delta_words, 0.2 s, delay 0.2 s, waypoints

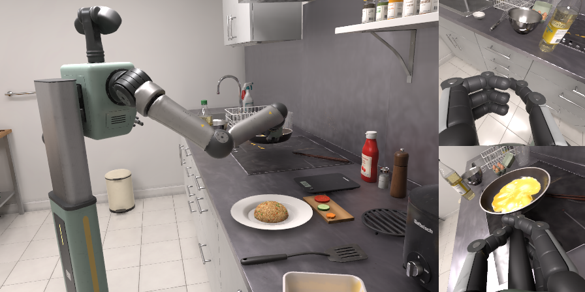R 211 371 1573, 1 48 88, 96 23 -14, 13, tips 0 -6 142, 23 -7 140, 0 24 147, -23 3 145. L -479 375 2026, 66 54 52, 63 -1 -78, 0, tips 0 0 145, 23 -11 109, 0 -11 108, -23 -11 109. Base. Camera 531, -1 25 97, 100 5 0

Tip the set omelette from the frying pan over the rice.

R left 1 up 3 tipaway 4 tipright 1 close 13t500516492i500499500m500476492r500486493 L left 1 near 1 ccw 1t500500500i500500501m500500500r500500501 B500500501
